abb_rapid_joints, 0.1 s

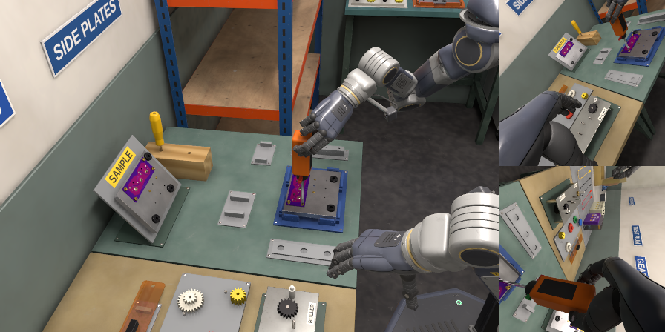R joints 69 43 -75 128 35 -72 -41, 483 -203 218, 64 -33 -69, 47 88 1, 36, tips 15 22 124, 23 72 125, 6 73 125, -11 43 56, -22 42 51. L joints 33 51 -19 99 57 -115 -28, 480 221 253, 0 0 -100, -62 78 0, 96, tips 15 12 123, 21 -106 124, 4 -106 125, -13 -107 122, -28 -104 102. Torso joints 586. Base. Camera 722 635 864, -10 -77 -63, -98 17 -6
T_ROB_R: MoveAbsJ [68.9,43.4,-74.7,127.8,35.5,-71.8,-40.8], vmax, fine, tool0;
T_ROB_R: g_MoveTo 35.9;
T_ROB_R: Set_thumb [14.6,21.6,124.0];
T_ROB_R: Set_index [23.3,72.2,125.3];
T_ROB_R: Set_middle [6.1,72.8,125.3];
T_ROB_R: Set_ring [-10.5,43.4,55.5];
T_ROB_R: Set_little [-22.2,42.0,50.9];
T_ROB_L: MoveAbsJ [32.5,51.1,-19.3,98.8,57.2,-115.4,-28.5], vmax, fine, tool0;
T_ROB_L: g_MoveTo 96.0;
T_ROB_L: Set_thumb [15.0,12.0,123.1];
T_ROB_L: Set_index [21.1,-105.7,124.2];
T_ROB_L: Set_middle [4.0,-106.2,125.3];
T_ROB_L: Set_ring [-12.5,-106.9,121.5];
T_ROB_L: Set_little [-28.1,-104.4,102.2];
Set_torso [586.1];
Set_base [0.0,0.0,0.0];

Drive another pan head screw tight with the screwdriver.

T_ROB_R: MoveAbsJ [68.9,43.1,-75.1,127.5,35.3,-71.8,-40.7], vmax, fine, tool0;
T_ROB_R: g_MoveTo 20.8;
T_ROB_R: Set_thumb [21.0,55.6,112.1];
T_ROB_R: Set_index [22.0,55.1,121.1];
T_ROB_R: Set_middle [5.3,56.6,120.2];
T_ROB_R: Set_ring [-10.3,43.1,55.5];
T_ROB_R: Set_little [-21.5,41.2,51.2];
T_ROB_L: MoveAbsJ [32.5,51.1,-19.3,98.7,57.1,-115.4,-28.5], vmax, fine, tool0;
Set_base [0.1,0.1,0.0];
